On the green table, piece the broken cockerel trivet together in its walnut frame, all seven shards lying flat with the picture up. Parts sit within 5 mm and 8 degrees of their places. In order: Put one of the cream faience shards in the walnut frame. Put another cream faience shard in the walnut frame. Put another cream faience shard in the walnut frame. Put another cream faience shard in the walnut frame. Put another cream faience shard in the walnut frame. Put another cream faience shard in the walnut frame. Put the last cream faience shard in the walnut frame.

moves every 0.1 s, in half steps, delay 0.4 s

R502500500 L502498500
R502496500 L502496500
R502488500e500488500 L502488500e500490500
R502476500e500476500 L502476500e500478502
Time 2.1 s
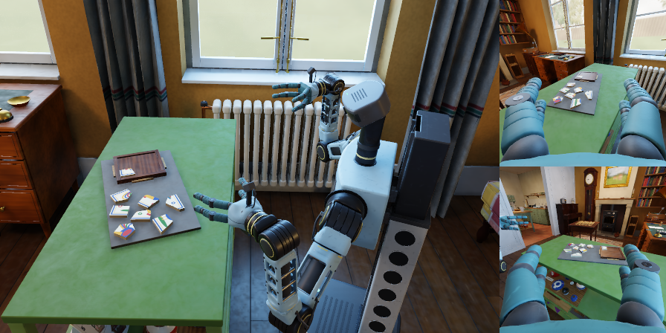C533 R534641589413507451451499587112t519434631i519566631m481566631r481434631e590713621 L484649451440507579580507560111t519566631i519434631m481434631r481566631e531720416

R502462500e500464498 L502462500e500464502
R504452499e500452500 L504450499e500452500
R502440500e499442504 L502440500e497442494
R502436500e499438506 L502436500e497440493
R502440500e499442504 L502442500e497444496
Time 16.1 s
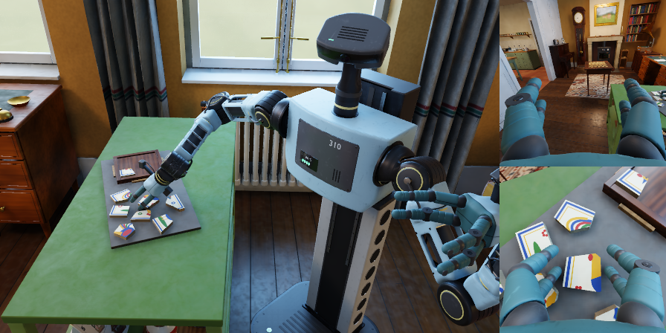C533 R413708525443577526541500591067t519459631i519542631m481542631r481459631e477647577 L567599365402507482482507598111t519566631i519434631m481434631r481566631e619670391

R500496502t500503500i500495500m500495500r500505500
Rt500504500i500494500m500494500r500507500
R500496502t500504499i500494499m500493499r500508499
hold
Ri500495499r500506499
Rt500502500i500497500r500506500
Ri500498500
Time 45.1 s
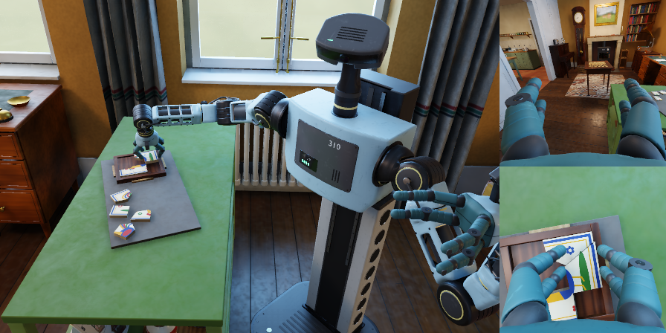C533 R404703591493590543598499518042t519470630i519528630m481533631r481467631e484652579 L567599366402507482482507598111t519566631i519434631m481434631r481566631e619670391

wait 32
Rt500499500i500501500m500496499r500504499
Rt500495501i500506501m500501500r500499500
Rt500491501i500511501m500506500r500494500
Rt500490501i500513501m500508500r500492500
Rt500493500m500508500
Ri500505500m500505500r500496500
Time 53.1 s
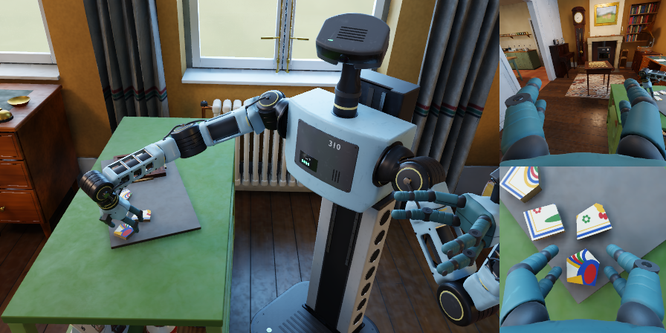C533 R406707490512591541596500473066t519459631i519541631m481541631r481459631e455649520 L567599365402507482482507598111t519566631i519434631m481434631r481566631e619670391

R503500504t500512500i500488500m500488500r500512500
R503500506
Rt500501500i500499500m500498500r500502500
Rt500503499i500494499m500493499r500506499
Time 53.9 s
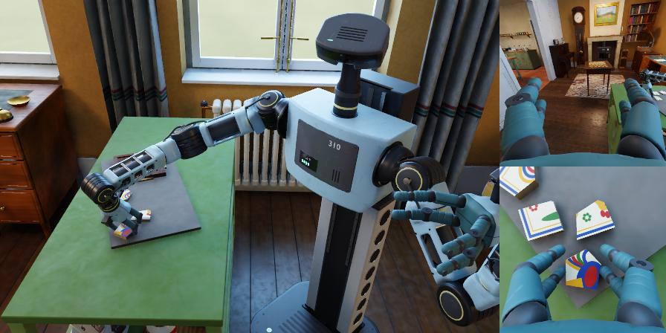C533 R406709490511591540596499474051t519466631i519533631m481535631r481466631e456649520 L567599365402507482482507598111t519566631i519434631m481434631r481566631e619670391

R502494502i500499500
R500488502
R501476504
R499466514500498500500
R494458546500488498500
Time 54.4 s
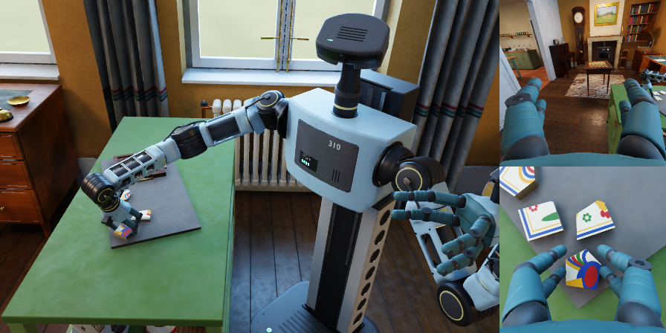C533 R406709490512591540596499473041t519470631i519528631m481533631r481467631e456649520 L567599365402507482482507598111t519566631i519434631m481434631r481566631e619670391

R487456584499478496500
R480462613499470494500
R477470630499468494500
R477478637499466494500
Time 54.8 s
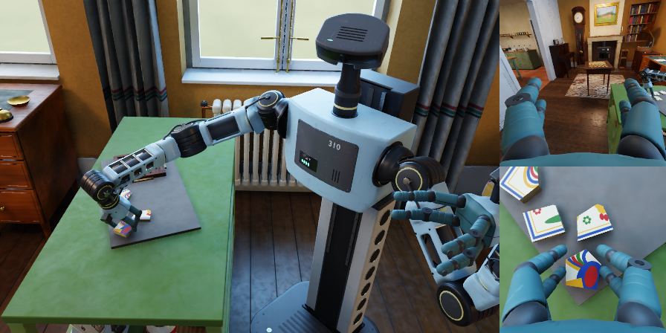C533 R406706491511591540597500474040t519471631i519527631m481533631r481467631e455648522 L567599365402507482482507598111t519566631i519434631m481434631r481566631e619670391

R477482637499464494500
R479486636501464494500
R477490637501464494500
R477494639501464494500
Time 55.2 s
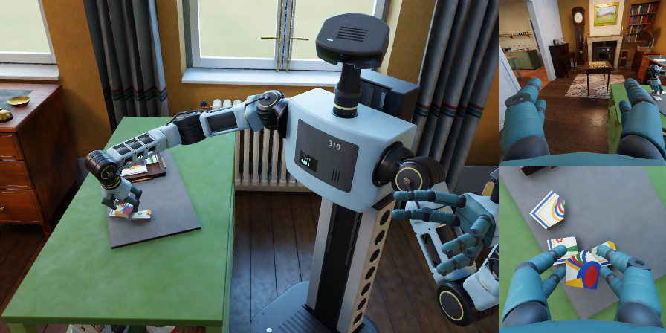C533 R403699508507591541599497489040t519471631i519527631m481533631r481467631e455645538 L567599366402507482482507598111t519566631i519434631m481434631r481566631e619670391

R477496639501464494500
R477498637501464494500
R477498637501464496500
R477502637501464496500
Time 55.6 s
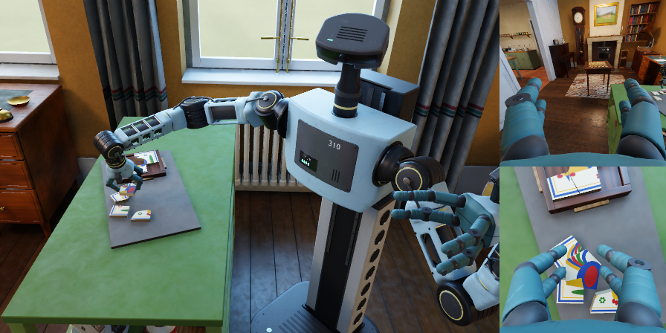C533 R399697532502591542599493511040t519471631i519527631m481533631r481467631e458640555 L567599366402507482482507598111t519566631i519434631m481434631r481566631e619670391

R478504634501464496500
R480508624503466495500
R483510607504470497500
R488512578502478498500
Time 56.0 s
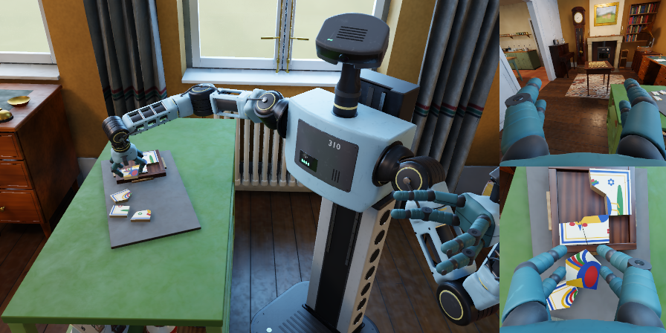C533 R394697556496591541594489532040t519471631i519527631m481533631r481467631e464634567 L567599366402507482482507598111t519566631i519434631m481434631r481566631e619670391

R493512550502486500500
R498508523
hold
hold
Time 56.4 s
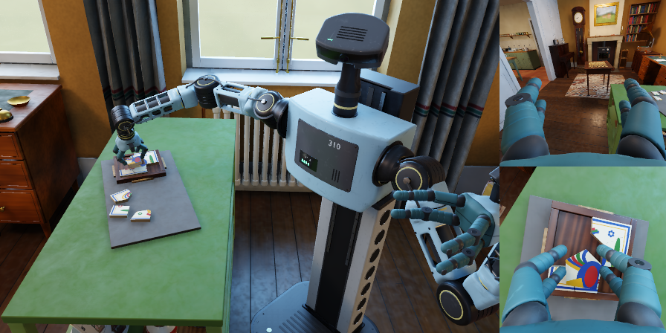C533 R390698578491591541585486551040t519471631i519527631m481533631r481467631e467629572 L567599366402507482482507598111t519566631i519434631m481434631r481566631e619670391

hold
hold
hold
hold
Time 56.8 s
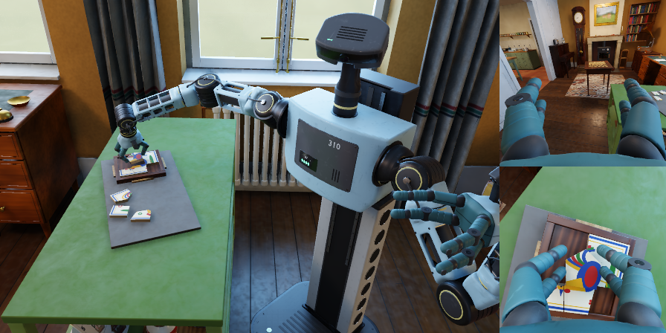C533 R389700584488590541581485556040t519471631i519527631m481533631r481467631e468629573 L566599366402507482482507598111t519566631i519434631m481434631r481566631e619670391

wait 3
R504498497
hold
hold
R502498502
hold
R502500502
R504508499
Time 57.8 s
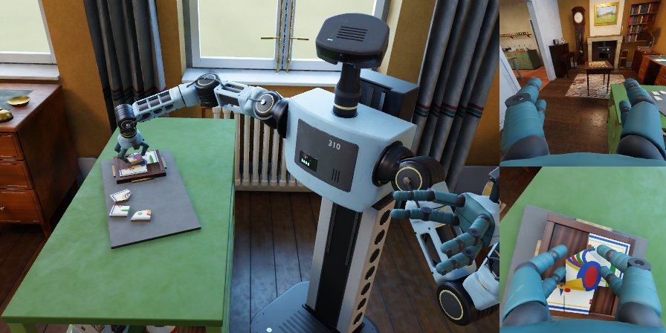C533 R389700584488590541582485556040t519471631i519527631m481533631r481467631e468629573 L566599366402507482482507598111t519566631i519434631m481434631r481566631e619670391

R504516499500502498500
R504518499
R504516499
R506510501
R510504500
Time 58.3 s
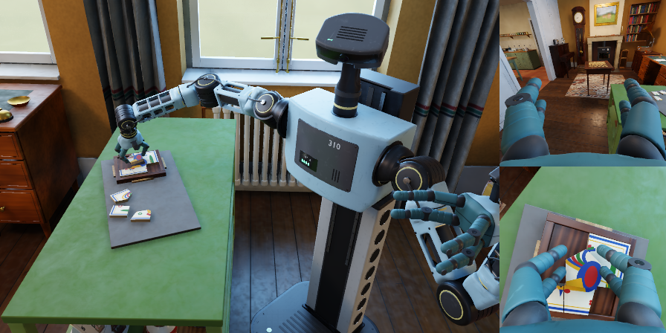C533 R389701584488590541582485556040t519471631i519527631m481533631r481467631e468629573 L567599366402507482482507598111t519566631i519434631m481434631r481566631e619670391

R508500501
hold
hold
hold
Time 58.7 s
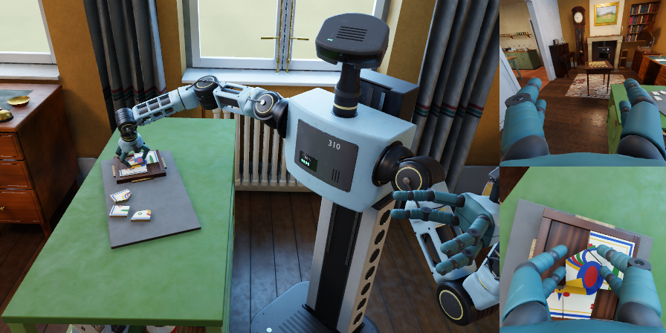C533 R390704584490590541582484555040t519471631i519527631m481533631r481467631e468630572 L566599366402507482482507598111t519566631i519434631m481434631r481566631e619670391

hold
hold
hold
Rt500499500i500501500m500495500r500505500
Rt500495500i500506500m500501500r500499500
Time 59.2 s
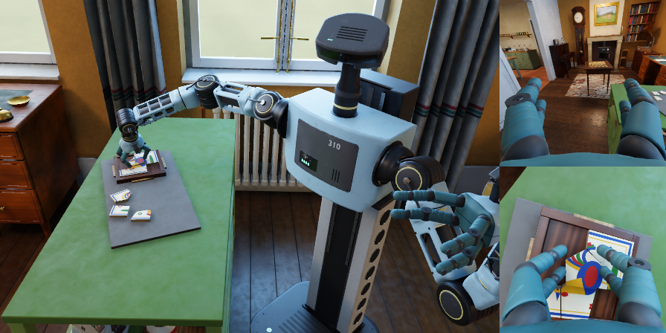C533 R390704584490591541582484555040t519471631i519527631m481533631r481467631e468630572 L566599366402507482482507598111t519566631i519434631m481434631r481566631e619670391

Rt500490500i500512500m500506500r500494500
Rt500489501i500513501m500508500r500492500
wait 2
Rt500499500i500502500
hold
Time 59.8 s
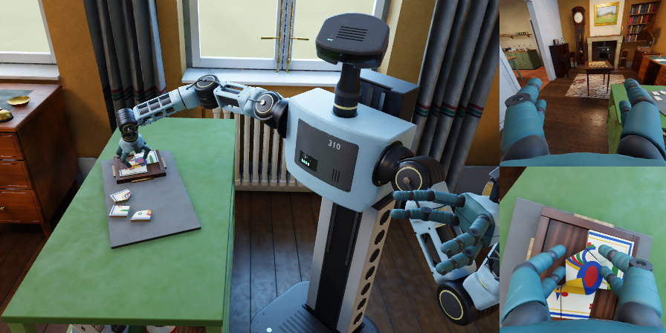C533 R390704584490591541582484555049t519466631i519531631m481534631r481465631e468630572 L566599366402507482482507598111t519566631i519434631m481434631r481566631e619670391

R502494500
R502486500
R503476493500502502500
R505464481501502504500
R505460452503506507500
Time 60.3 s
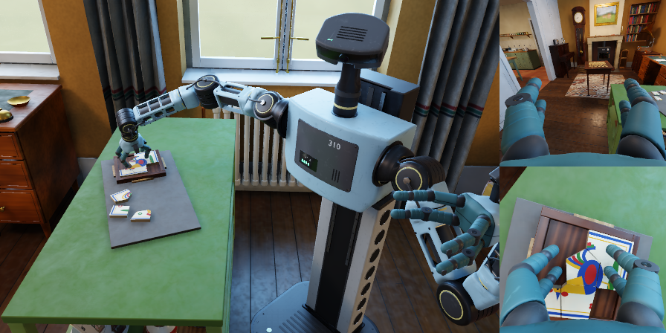C533 R390704584490591541582484555065t519459631i519541631m481541631r481459631e468630572 L566599366402507482482507598111t519566631i519434631m481434631r481566631e619670391

R509460415508512511500
R509468384511518514500
R510478368513520516500
R511486364515520515500
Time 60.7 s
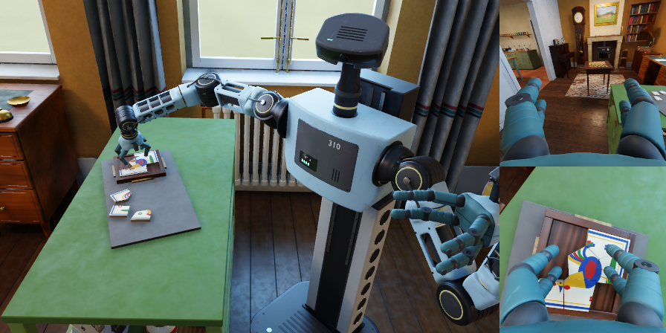C533 R390699581488590542583486554065t519459631i519541631m481541631r481459631e469628574 L566599366402507482482507598111t519566631i519434631m481434631r481566631e619670391

R511492364515520515500
R511496362515520515500
R511502362515520515500
R511508362517520515500
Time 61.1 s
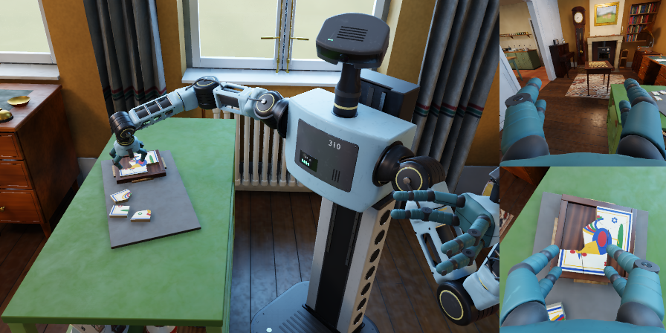C533 R391695563486586549589489545066t519459631i519541631m481541631r481459631e467630571 L566599365402507482482507598111t519566631i519434631m481434631r481566631e619670391

R511514362517520515500e465542376
R510522370517518513500e470524373
R509528384514516512500e477510374
R508530413512512508500e489506396
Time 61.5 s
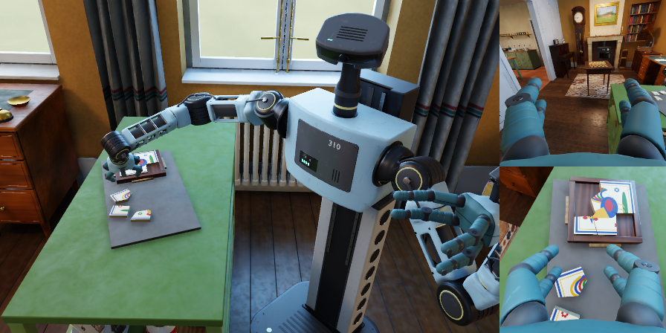C533 R393694536485579559595495532066t519459631i519541631m481541631r481459631e458642554 L567599366402507482482507598111t519566631i519434631m481434631r481566631e619670391

R506528446507506507500e495502430
R503522475503502504500
hold
hold
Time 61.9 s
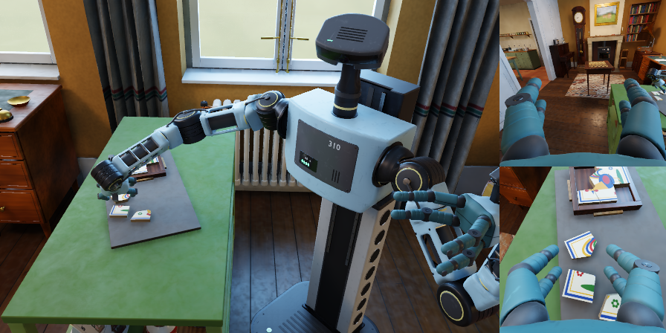C533 R394698517486573567598498522066t519459631i519541631m481541631r481459631e454645537 L567599365402507482482507598111t519566631i519434631m481434631r481566631e619670391

hold
hold
hold
hold
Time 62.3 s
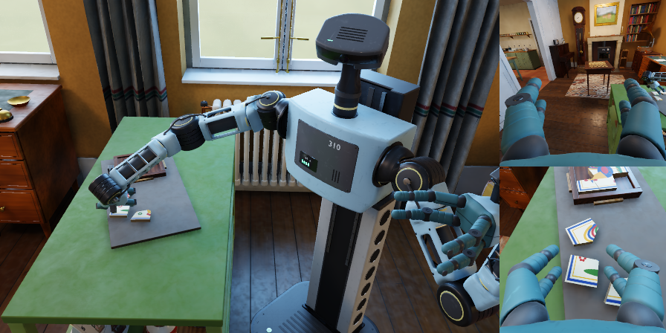C533 R395702512486571569598500520066t519459631i519541631m481541631r481459631e454646528 L567599365402507482482507598111t519566631i519434631m481434631r481566631e619670391

hold
hold
hold
R501500504
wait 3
R501514504
R501526504
R501530504500502498500
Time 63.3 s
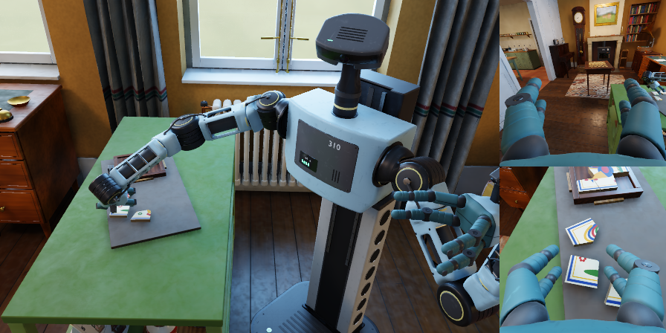C533 R395702512486571569598500520066t519459631i519541631m481541631r481459631e454646528 L567599365402507482482507598111t519566631i519434631m481434631r481566631e619670391

R500524502
R500514502
hold
hold
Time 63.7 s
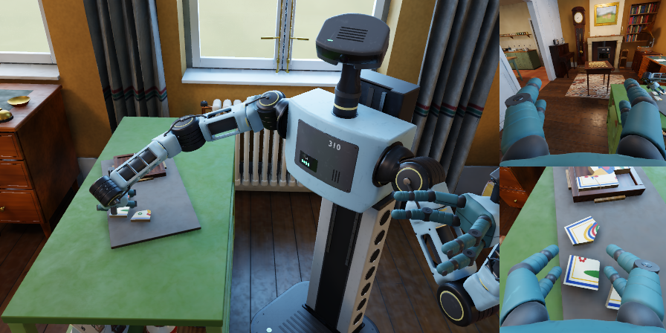C533 R394705513486571569598500520066t519459631i519541631m481541631r481459631e454647528 L567599365402507482482507598111t519566631i519434631m481434631r481566631e619670391

hold
R501500504t500505500i500494500m500494500r500506500
Rt500501500i500498500m500497500r500503500
R501500506t500504500i500494500m500494500r500506500
Rt500505500i500495500m500495500r500505500
Rt500505500m500495500r500505500
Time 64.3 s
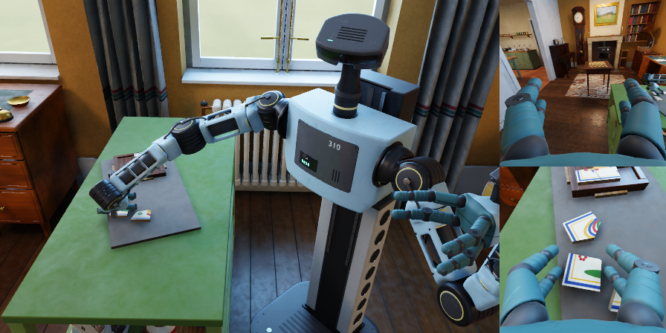C533 R394708513487571569598499519066t519459631i519541631m481541631r481459631e454648526 L567599365402507482482507598111t519566631i519434631m481434631r481566631e619670391

R502498502t500505500i500495500m500495500r500505500
R502494502t500501500i500498500m500498500r500502500
R502488502t500503499i500495499m500494499r500506499
R501476504500498502500
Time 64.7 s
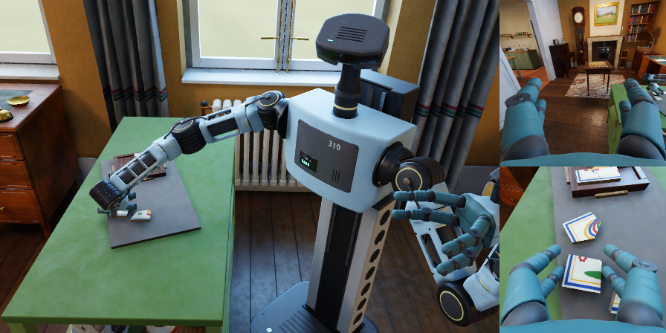C533 R394708513487571569598499519057t519463631i519536631m481536631r481464631e454648526 L567599365402507482482507598111t519566631i519434631m481434631r481566631e619670391

R501466508500494500500
R506462521500482500500
R509462537500468498500
R511468551500458500500
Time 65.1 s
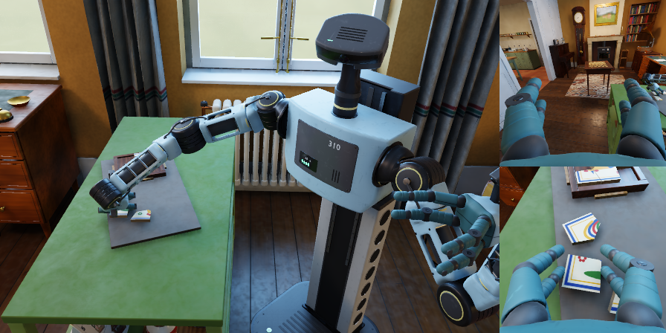C533 R394707513487571569598499519049t519467631i519532631m481535631r481465631e454648527 L567599365402507482482507598111t519566631i519434631m481434631r481566631e619670391

R514474554500454498500
R515480556502454498500
R514484554502454498500
R515488556502454498500
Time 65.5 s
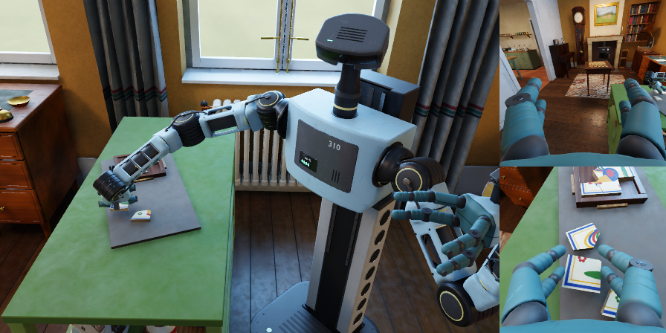C533 R395701516480571568596499529044t519469631i519529630m481535631r481465631e454645536 L567599365402507482482506598111t519566631i519434631m481434631r481566631e619670391

R515490556502454498500
R515492556502454498500
R514494554502452498500
R514494554502452500500
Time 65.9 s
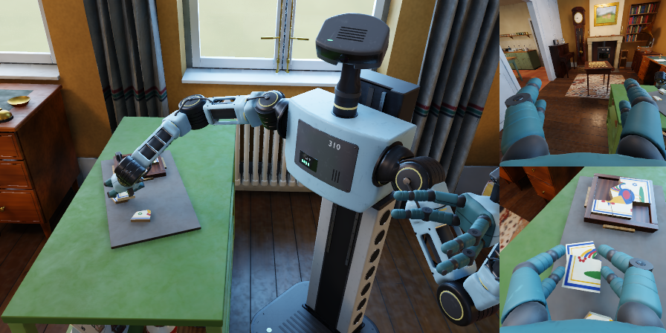C533 R396697525462571560584499555044t519469631i519529630m481535631r481465631e458639554 L567599366402507482482507598111t519566631i519434631m481434631r481566631e619670391

R514494554502452500500
R514496554502454500500
R514496554500454498500
R516498554502452498500
